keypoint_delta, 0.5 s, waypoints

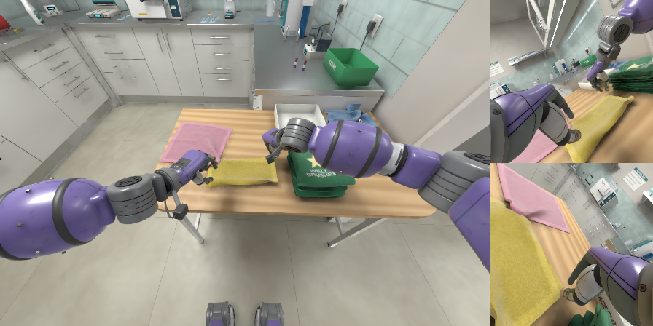R 105 459 410, 19 97 14, -46 -3 89, 2, tips 15 34 124, 16 59 125, 6 44 74, -10 40 66. L -99 405 284, 30 89 33, -31 42 -85, 13, tips 15 -26 124, 15 -67 126, 6 -43 74, -10 -40 66. Base. Head 0 52. Camera 1308, 0 78 62, 100 0 0

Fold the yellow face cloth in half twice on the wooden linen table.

R502532507509498494504500502t500498500i500501500m500500500r500500501 L500500500501498504499502496t500499500i500500500m500500500r500500500 B500500500
